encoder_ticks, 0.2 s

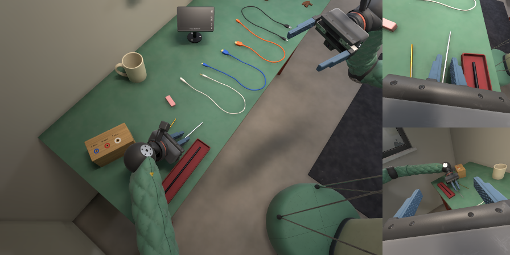R joints 37 32 -20 135 -111 62 5, 638 -53 326, 45 87 -19, 89 -46 -3, 110. L joints 71 53 -81 88 -51 65 -79, 817 233 22, -12 -78 -62, -99 15 0, 19. Torso joints 603. Camera 633 446 737, 24 -33 -91, -80 -60 1
2474,2409,1825,3588,781,2756,2104,110,2859,2649,1122,3055,1472,2786,1154,19,603

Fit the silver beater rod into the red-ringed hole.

2474,2409,1825,3588,781,2756,2104,110,2855,2648,1122,3053,1470,2783,1150,19,603
